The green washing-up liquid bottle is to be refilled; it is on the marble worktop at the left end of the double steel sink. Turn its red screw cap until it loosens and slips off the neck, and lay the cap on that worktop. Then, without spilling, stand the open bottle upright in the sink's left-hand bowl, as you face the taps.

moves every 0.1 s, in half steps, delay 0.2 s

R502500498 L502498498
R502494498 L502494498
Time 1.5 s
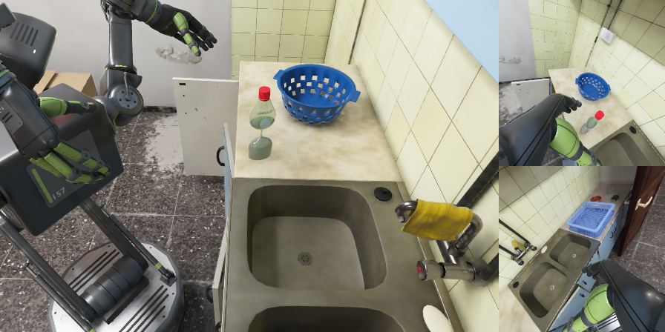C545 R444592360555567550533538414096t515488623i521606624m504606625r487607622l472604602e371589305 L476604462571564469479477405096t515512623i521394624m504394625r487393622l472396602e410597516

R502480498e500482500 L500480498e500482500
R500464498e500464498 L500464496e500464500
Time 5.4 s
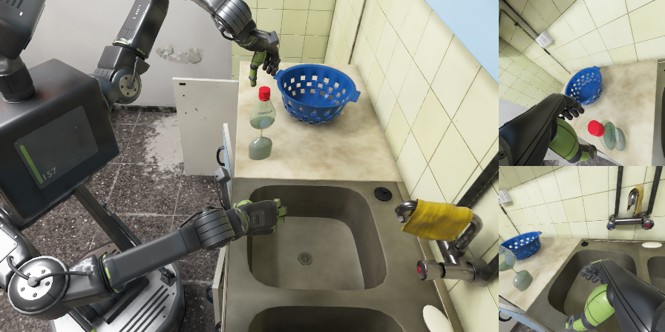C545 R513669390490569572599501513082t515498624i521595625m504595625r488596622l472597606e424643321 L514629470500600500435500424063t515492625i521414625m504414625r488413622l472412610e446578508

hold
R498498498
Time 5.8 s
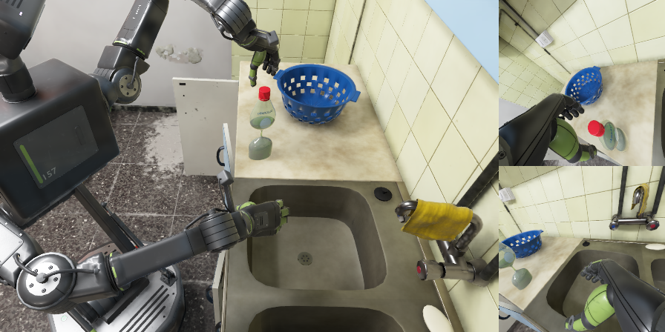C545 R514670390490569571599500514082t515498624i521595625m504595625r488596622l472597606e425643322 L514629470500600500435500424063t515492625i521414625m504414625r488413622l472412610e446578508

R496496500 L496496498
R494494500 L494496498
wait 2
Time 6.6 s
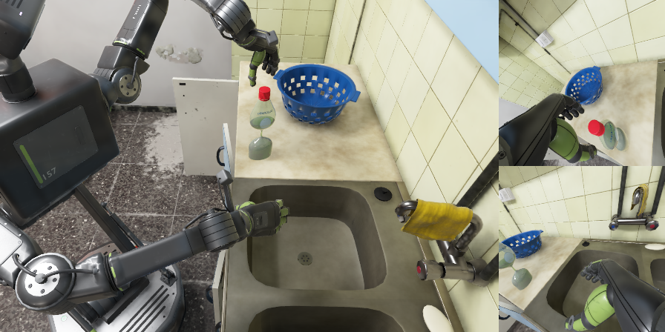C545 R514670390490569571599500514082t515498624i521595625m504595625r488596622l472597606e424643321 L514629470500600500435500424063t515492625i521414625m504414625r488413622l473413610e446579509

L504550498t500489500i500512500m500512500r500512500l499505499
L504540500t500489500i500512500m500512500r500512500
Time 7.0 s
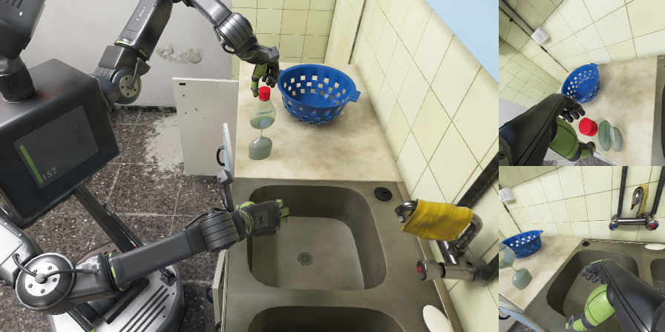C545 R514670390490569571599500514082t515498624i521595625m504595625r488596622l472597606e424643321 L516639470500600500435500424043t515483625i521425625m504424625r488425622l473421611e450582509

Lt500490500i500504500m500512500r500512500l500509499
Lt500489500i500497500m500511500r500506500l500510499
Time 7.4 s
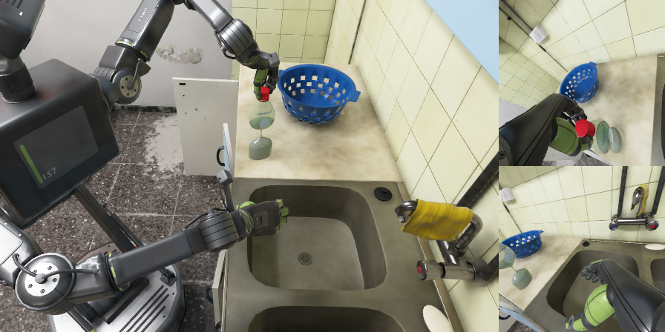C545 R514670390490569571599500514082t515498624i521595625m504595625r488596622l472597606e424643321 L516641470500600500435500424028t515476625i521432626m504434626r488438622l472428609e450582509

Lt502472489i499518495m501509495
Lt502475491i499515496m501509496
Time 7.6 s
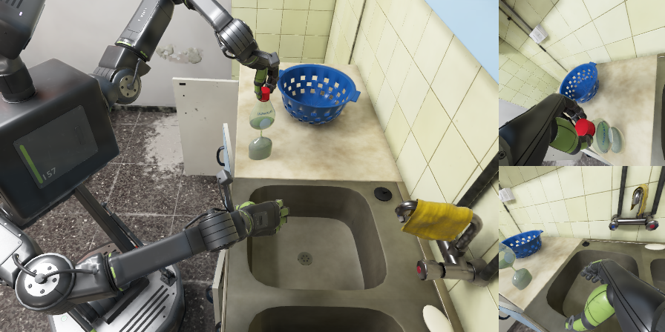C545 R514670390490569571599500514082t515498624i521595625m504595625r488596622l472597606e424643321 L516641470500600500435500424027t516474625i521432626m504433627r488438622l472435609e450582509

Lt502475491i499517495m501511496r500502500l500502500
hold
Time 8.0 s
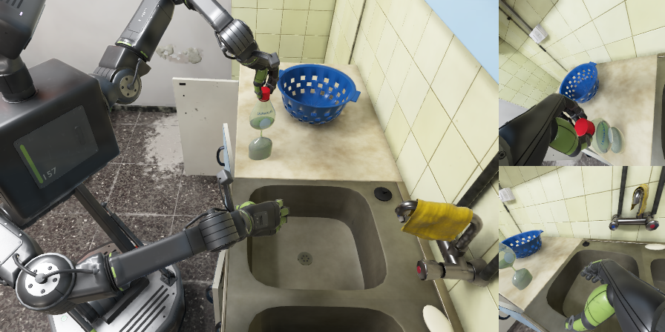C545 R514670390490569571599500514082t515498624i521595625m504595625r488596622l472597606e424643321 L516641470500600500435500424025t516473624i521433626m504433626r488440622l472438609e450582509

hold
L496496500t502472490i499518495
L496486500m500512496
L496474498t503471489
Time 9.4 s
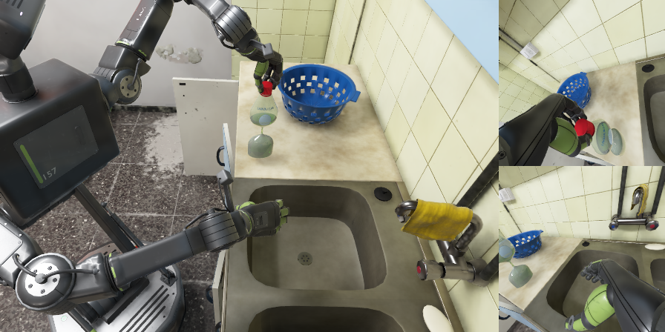C545 R514670390490569571599500514082t515498624i521595625m504595625r488596622l472597606e424643321 L517632462500600500420500439024t515473624i521433626m503433626r488441622l472439609e450580508

L503496454498536500500
L501494454500536498500
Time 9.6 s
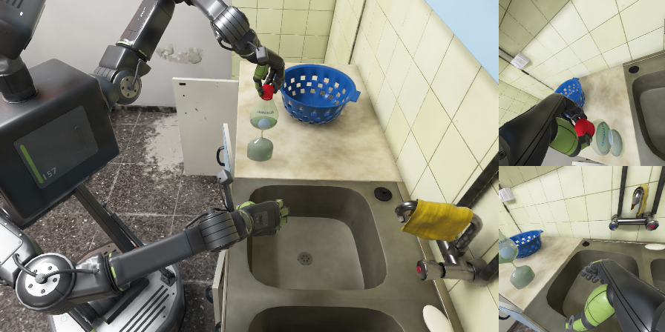C545 R514670390490569571599500514082t515498624i521595625m504595625r488596622l472597606e424643321 L518632458499600501413500450024t515473624i521433626m503433626r488441622l472439609e451581508

L501494454500536498500
L499494454498536500500
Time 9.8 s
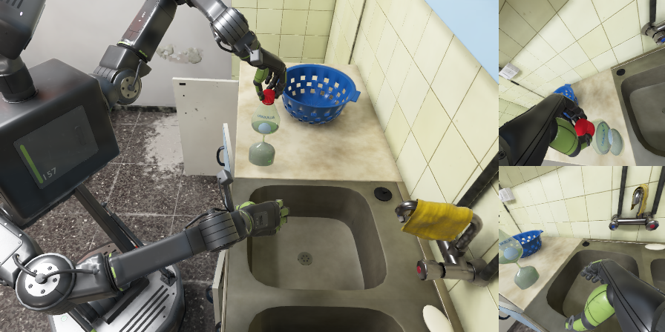C545 R514670390490569571599500514082t515498624i521595625m504595625r488596622l472597606e424643321 L518632453499600500407499463024t515473624i521433626m503433626r488441622l472439609e453582508

L497496456498536500500
L497496456500536500500
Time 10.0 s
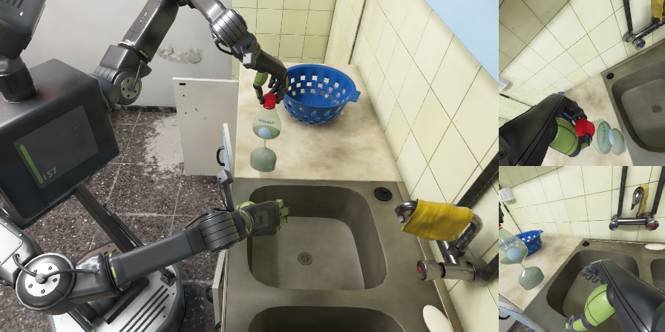C545 R514670390490569571599500514082t515498624i521595625m504595625r488596622l472597606e424643321 L519632446500600500402500479024t515473624i521433626m503433626r488441622l472439609e455583507

L495496454500536500500
L493496456500536500500
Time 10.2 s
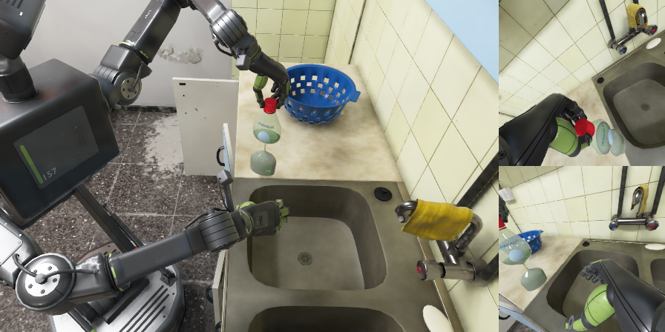C545 R514670390490569571599500514082t515498624i521595625m504595625r488596622l472597606e424643321 L519632441500600500400500493024t515473624i521433626m503433626r488441622l472439609e457584507

L493496456500536500500
L491494456498536500500
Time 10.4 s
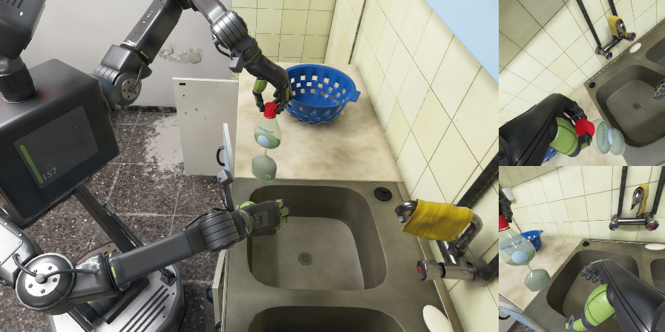C545 R514670390490569571599500514082t515498624i521595625m504595625r488596622l472597606e424643321 L518633436500600501400500507024t515473624i521433626m503433626r488441622l472439609e458585506

L489494457498534500500
L489496457498536500500
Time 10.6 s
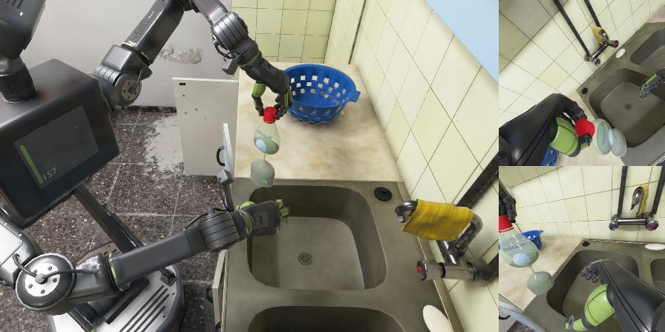C545 R514670390490569571599500514082t515498624i521595625m504595625r488596622l472597606e424643321 L518632431500600501402500521024t515473624i521433626m503433626r488441622l472439609e460585506

L487496457500536500500
L485496455500536500500
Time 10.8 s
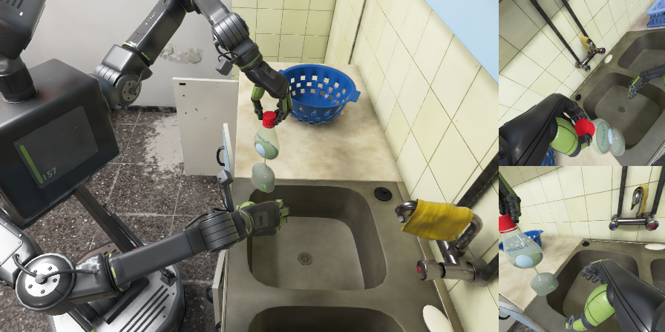C545 R514670390490569571599500514082t515498624i521595625m504595625r488596622l472597606e424643321 L517632428500600500405500531024t515473624i521433626m503433626r488441622l472439609e460585505

L485494455498536500500
L485496457498536500500
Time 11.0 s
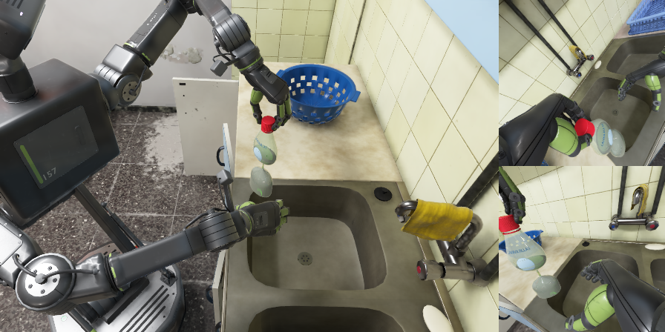C545 R514670390490569571599500514082t515498624i521595625m504595625r488596622l472597606e424643321 L516632422500600501412499547024t515473624i521433626m503433626r488441622l472439609e463585503

L485496459500534500500
L485496463500532500500
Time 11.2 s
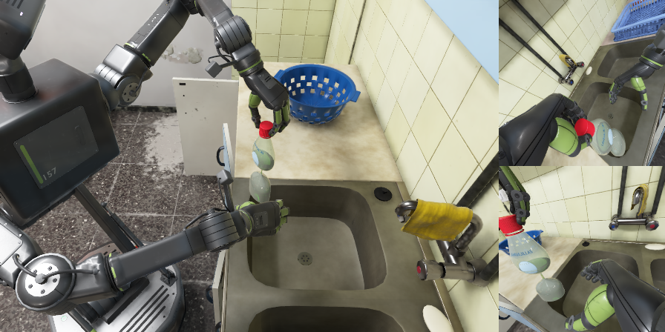C545 R514670390490569571599500514082t515498624i521595625m504595625r488596622l472597606e424643321 L515632417500600500419500559024t515473624i521433626m503433626r488441622l472439609e465586502

L486496467500528500500
L486496471500524500500
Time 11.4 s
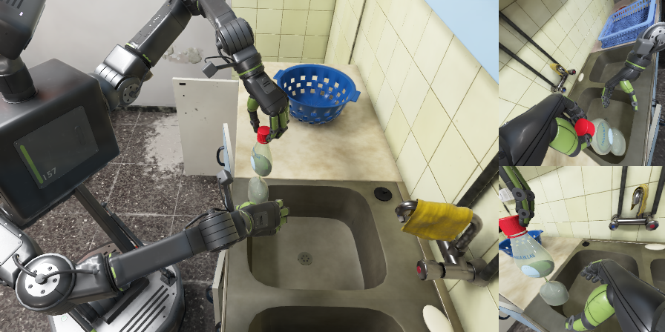C545 R514670390490569571599500514082t515498624i521595625m504595625r488596622l472597606e424643321 L514632414500600500425499566024t515473624i521433626m503433626r488441622l472439609e466585500

L488494477498520500500
L491494483498514500500
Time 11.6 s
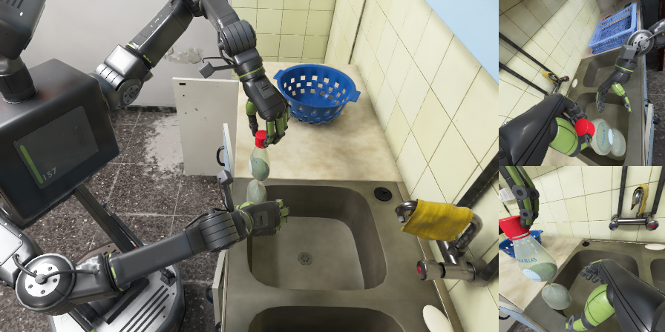C545 R514670390490569571599500514082t515498624i521595625m504595625r488596622l472597606e424643321 L512632409500600501435499576024t515473624i521433626m503433626r488441622l472439609e468585498

L493496488500510500500
L495496492500506498500
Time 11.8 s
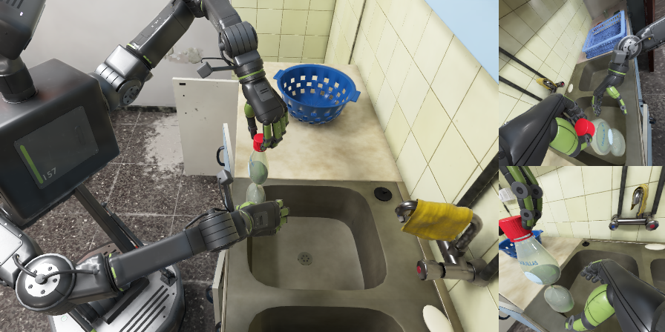C545 R514670390490569571599500514082t515498624i521595625m504595625r488596622l472597606e424643321 L511632407499600500440500580024t515473624i521433626m503433626r488441622l472439609e469586497

L496496496
L496496498500500500500
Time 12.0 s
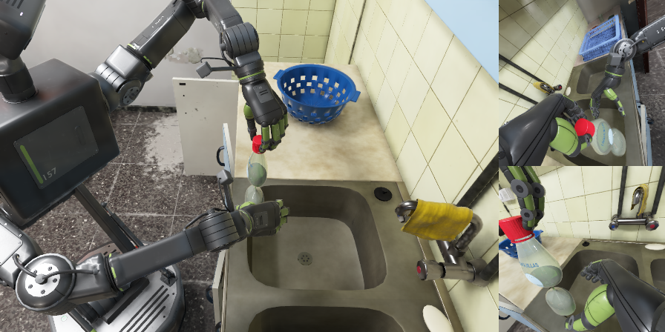C545 R514670390490569571599500514082t515498624i521595625m504595625r488596622l472597606e424643321 L511632406500600500443500582024t515473624i521433626m503433626r488441622l472439609e469586497

hold
hold
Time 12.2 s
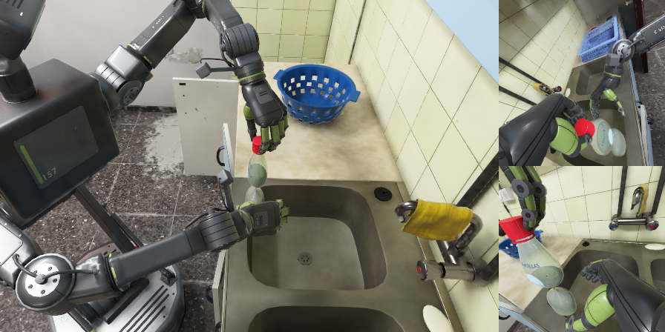C545 R514670390490569571599500514082t515498624i521595625m504595625r488596622l472597606e424643321 L511632405500600500444500583024t515473624i521433626m503433626r488441622l472439609e470586497

L496494500
hold
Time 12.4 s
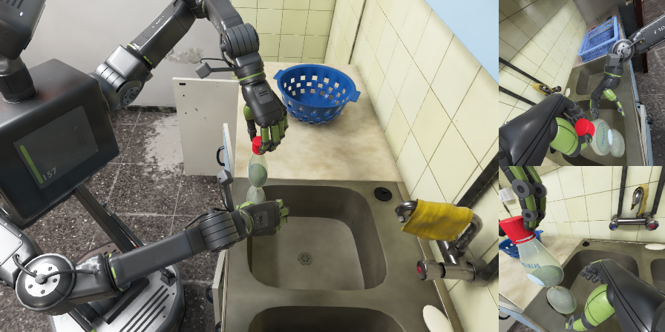C545 R514670390490569571599500514082t515498624i521595625m504595625r488596622l472597606e424643321 L511633405500600500444500583024t515473624i521433626m503433626r488441622l472439609e470586497

Lt503470489m501513494
hold
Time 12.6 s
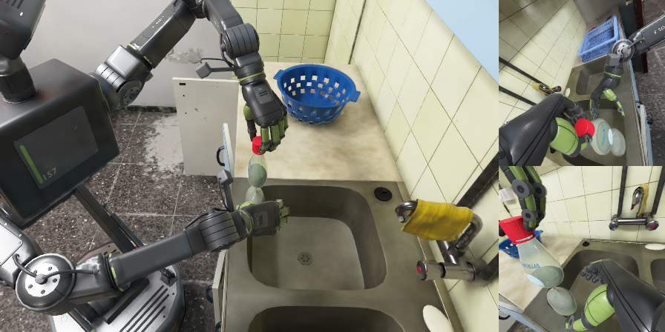C545 R514670390490569571599500514082t515498624i521595625m504595625r488596622l472597606e424643321 L511632405500600500444500583024t515473624i521433626m503433626r488441622l472439609e470585497

hold
hold
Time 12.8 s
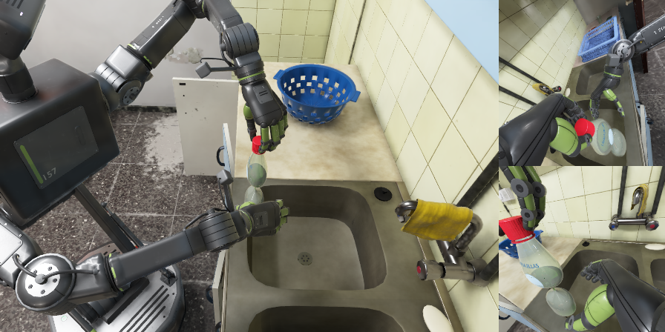C545 R514670390490569571599500514082t515498624i521595625m504595625r488596622l472597606e424643321 L511632405500600500444500583024t515473624i521433626m503433626r488441622l472439609e469585497

hold
hold
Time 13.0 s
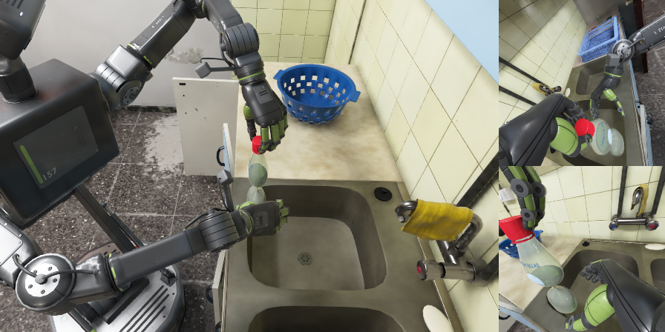C545 R514670390490569571599500514082t515498624i521595625m504595625r488596622l472597606e424643321 L511632405500600500444500583024t515473624i521433626m503434626r488441622l472439609e469586497

hold
hold
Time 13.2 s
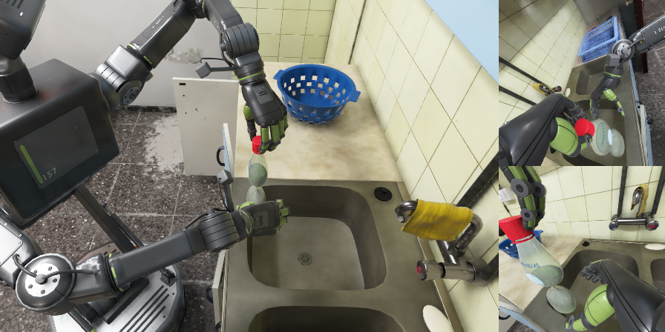C545 R514670390490569571599500514082t515498624i521595625m504595625r488596622l472597606e424643321 L511632405500600500444500583024t515473624i521433626m503434626r488441622l472439609e469586497

hold
hold
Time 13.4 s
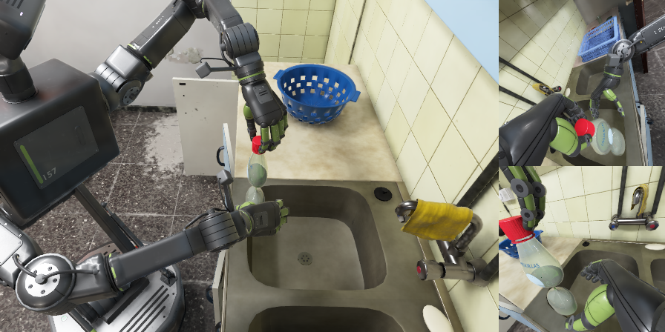C545 R514670390490569571599500514082t515498624i521595625m504595625r488596622l472597606e424643321 L511632405500600500444500583024t515473624i521433626m503434626r488441622l472439609e469586497

R497510512
R496522528
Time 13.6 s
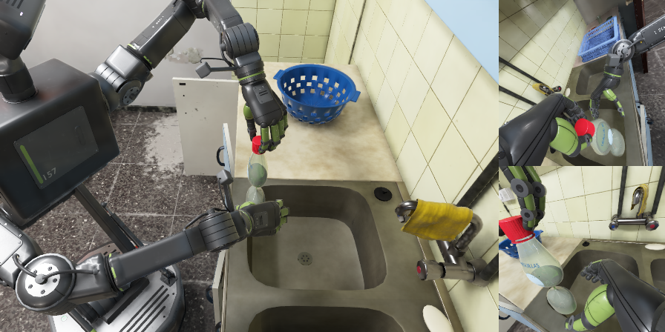C545 R514670390490569571599500514082t515498624i521595625m504595625r488596622l472597606e424643321 L511632405500600500444500583024t515473624i521433626m503434626r488441622l472439609e469586497

R493538547502500502500e510514523
R494550559t500506500i500494500m500494500r500494500l501497501e514512531
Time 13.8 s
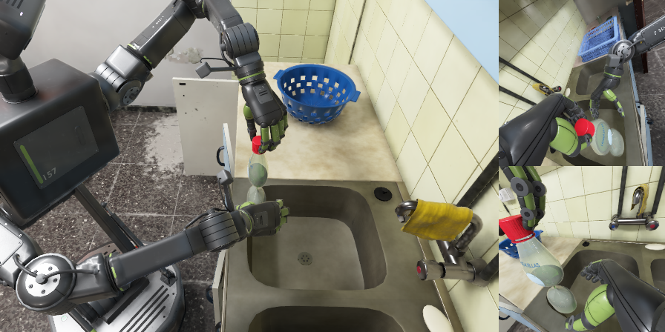C545 R514671391490569571599500514082t515498624i521595625m504595625r488596622l472597606e425643322 L511632405500600500444500583024t515473624i521433626m503434626r488441622l472439609e469586497

R494550557502500500500t500512500i500488500m500488500r500488500l501491503e512518533
R495538546502500500500i500488500m500488500r500488500e510518531
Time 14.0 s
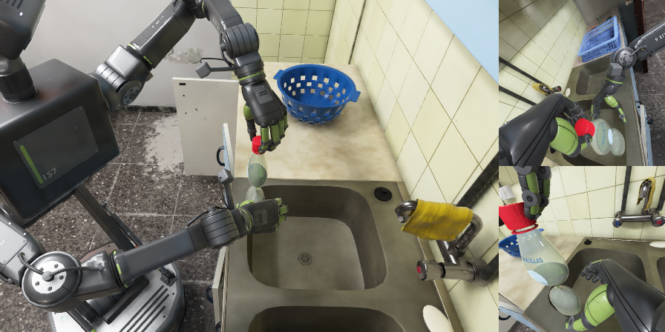C545 R513676398489569572599501514082t515498624i521595625m504595625r488596622l472597606e426645326 L511632405500600500444500583024t515473624i521433626m503434626r488441622l472439609e469586497

R496526530t500511500i500488500m500488500r500488500l500485502
R495514516t500510500i500488500m500488500r500488500l500487500
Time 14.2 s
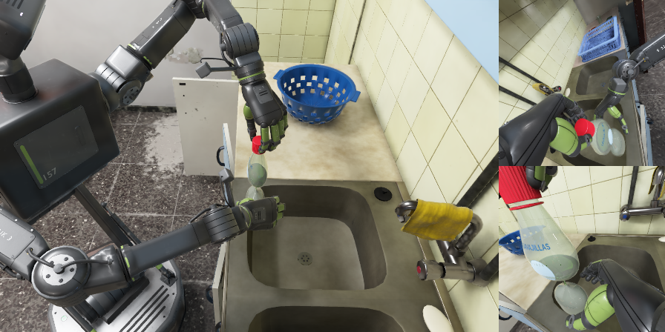C545 R513681403489568572599501515071t515504625i521589625m504590625r488590622l473593608e427646327 L511632406500600500444500583024t515473624i521433626m503434626r488441622l472439609e469586497

R495506508t500510500i500488500m500488500r500488500l500489500
R496500502t500499500i500488500m500488500r500488500l500490500
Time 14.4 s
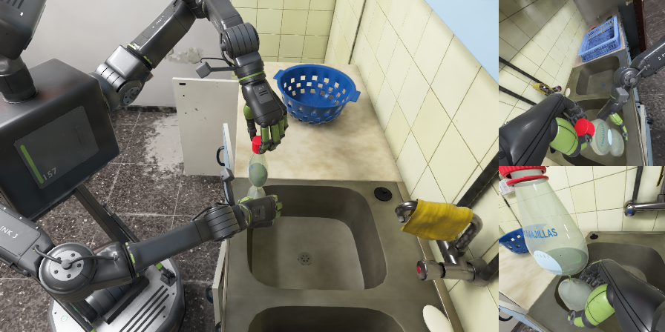C545 R513684406489568573599501514057t515510624i521582625m504582625r488583622l473586610e427648330 L511632405500600500444500583024t515473624i521433626m503434626r488441622l472439609e469586497

Rt500503499i500498499m500500499r500496500l500496500
Rt501517497i500495498m500500498
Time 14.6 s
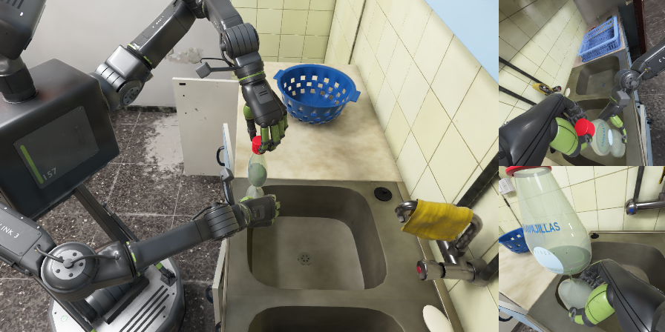C545 R513685407489568573599501514047t515514625i521576626m504575626r488575622l473577609e428648330 L511632405500600500444500583024t515473624i521433626m503434626r488441622l472439609e470585496

Rt501531494i499492497m500499498
Rt502530494i499487498m500494499r500498499
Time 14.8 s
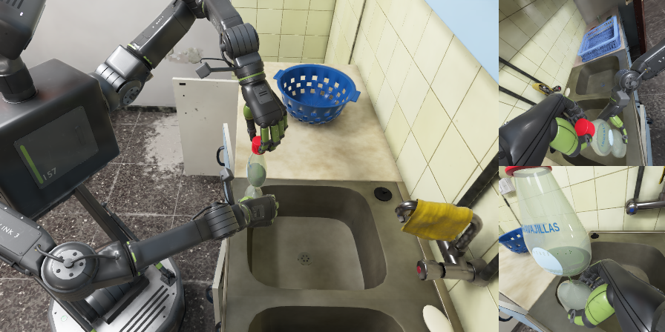C545 R513685407489568573599501514047t515510625i521573626m504571626r488569622l473572610e428649331 L511633405500600500444500583024t515473624i521433626m503434626r488441622l472439609e470585496

Rt502528494i499483497m500490498r500494498l500498500
Ri500482497
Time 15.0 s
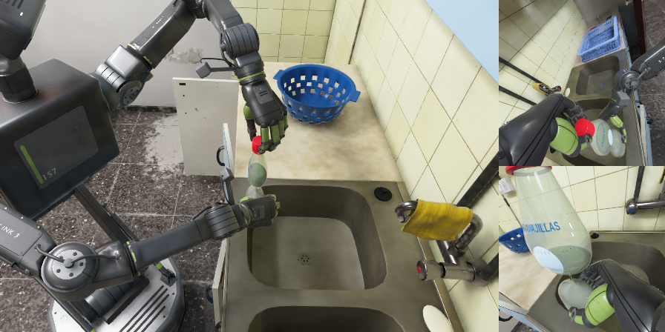C545 R513685407489568573599501514045t515516624i521576625m504575625r487572622l473572609e428649331 L511632405500600500444500583024t515473624i521433626m503434626r488441622l472439609e470585496

hold
Rt502528493r501496499
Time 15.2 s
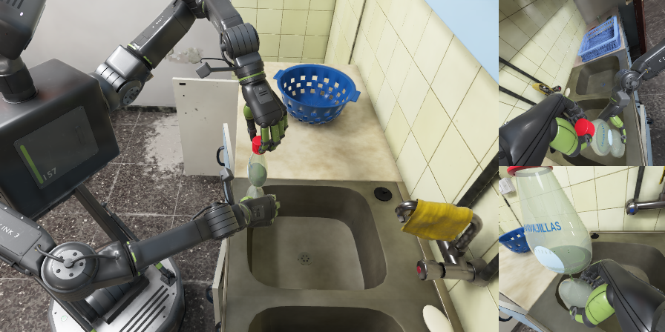C545 R513685408489568573599501514044t515517624i521576625m504575625r487571622l473572609e428649331 L511632405500600500444500583024t515473624i521433626m503434626r488441622l472439609e470585496

L496494498500498500500
R496498498500506500500 L498494498500482498500
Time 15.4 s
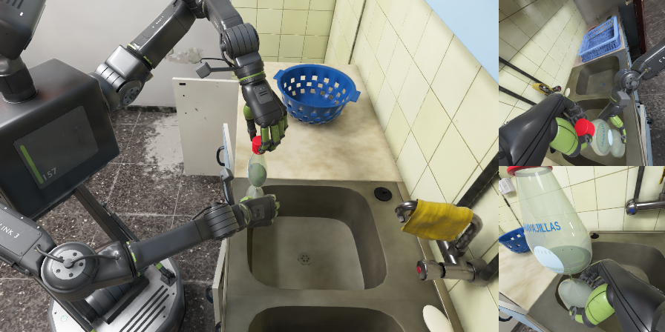C545 R513685407489568573599501514043t515516624i522575625m504574625r487570621l473571609e428649330 L511632405500600500444500583024t515473624i521433626m503434626r488441622l472439609e470585496

R496498498500512500500 L498494500500462498500
R496496498498520500500 L494492498500438498500e466436466
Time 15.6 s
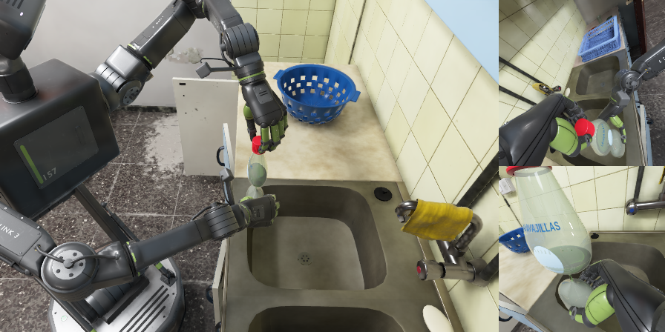C545 R513685407489568573599501514043t515516624i522575625m504574625r488570621l473571609e428649330 L511632405499600500443500582024t515473624i521433626m503434626r488441622l472439609e469585496

R494496498498528500500e501460482 L496490498500418498500e456414441
R490498497500530500500e499470484 L496490498500410498500e474432434
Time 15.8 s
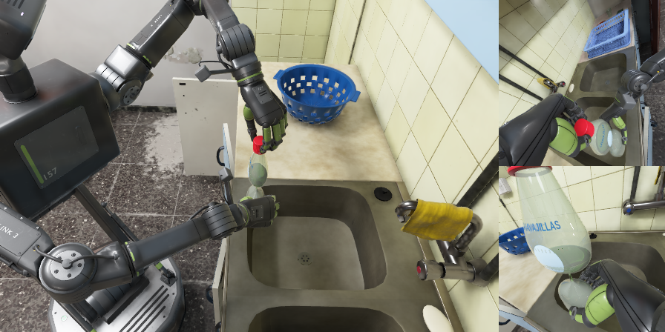C545 R513685407493568573600501508043t515516624i522575626m504574625r488570621l473571609e427645328 L511633405499600500428500569024t511473624i521434626m503433626r488441622l472439609e465578493

R490500499500530500500e495502490 L496492498500410498500e506466435
R492502501498532502500e490534497 L500494500498408500500e528490436
